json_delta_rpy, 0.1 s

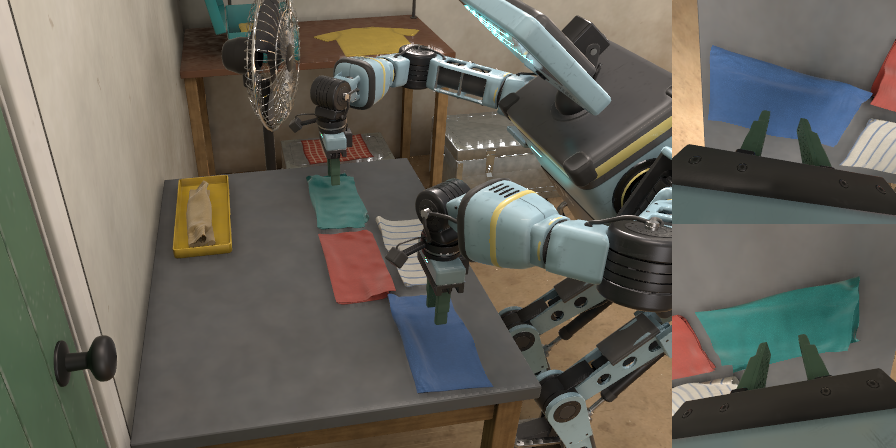R 576 -299 831, -1 0 -100, 0 -100 0, 38. L 483 231 832, 0 1 -100, 0 -100 -1, 37. Base. Camera 789 1066 1554, -13 -84 -53, -99 17 -2

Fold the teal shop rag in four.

{"right": {"position": {"x": 0.2, "y": 0.2, "z": -10.3}}, "left": {"position": {"x": -0.2, "y": -1.2, "z": -9.5}}}
